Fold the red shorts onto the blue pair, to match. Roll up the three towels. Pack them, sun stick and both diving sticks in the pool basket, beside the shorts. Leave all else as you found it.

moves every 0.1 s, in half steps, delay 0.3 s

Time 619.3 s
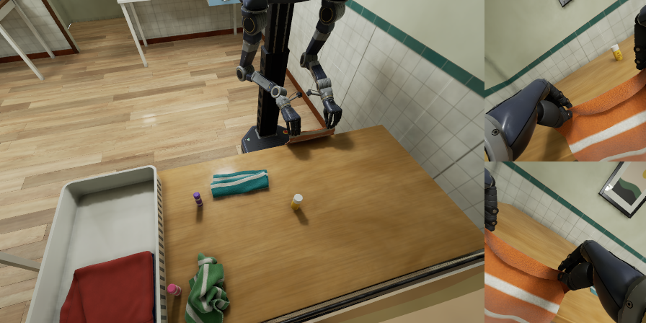C553 R569711451526584452522447418001t515536625i522551626m503552626r487547622l472549609e502687558 L613711463502584446478553582000t515463624i522447626m501449627r488453622l472452609e605686589

R510522461 L510522463498500500500
R510516461498500498500 L510518463496500499500
R510512461496500499500 L510514461e556498455
R510510461 L512510461e551494454
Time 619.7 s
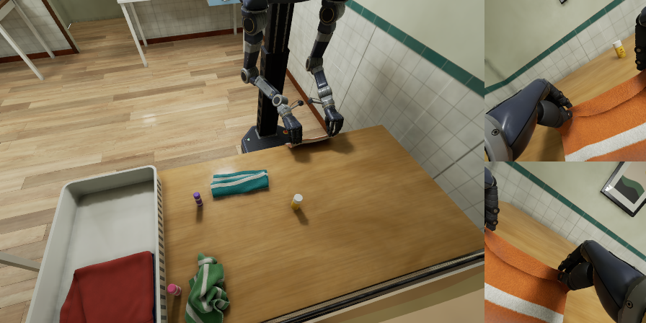C553 R571717442526583451522445419001t515536625i522551626m503552626r487547622l472549609e510688553 L615717454502583445478554581000t515463624i522447626m501449627r488453622l472452609e614688581

R510510461496500501500 L514510462496498499500e537492455
R510508461496500499500 L508508461e529492457
R510506461 L510504461496500501500
R508502461498500498500 L510502461
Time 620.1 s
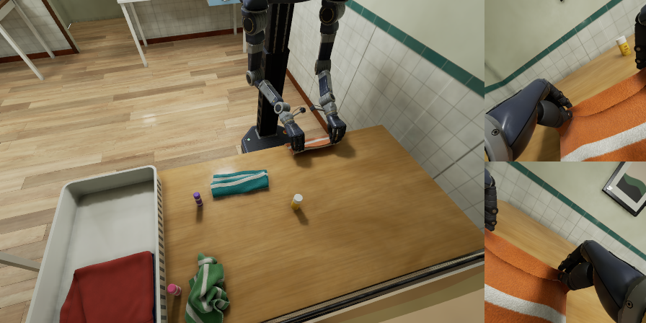C553 R574720433527582449522444420001t515536625i522551626m503552626r487547622l472549609e517687547 L618720445503582443478556580000t515463624i522447626m501449627r488453622l472452609e624687571

R508500463496500499500 L509502465498500498500
R506500478 L506500478498500498500
hold
hold
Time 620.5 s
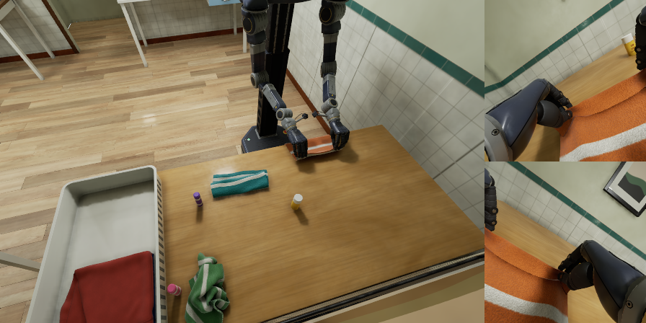C553 R576722424527581448521442422001t515536625i522551626m503552626r487547622l472549609e523686540 L620722436503581441478558579000t515463624i522447626m501449627r488453622l472452609e629685562

L499496504
hold
hold
hold
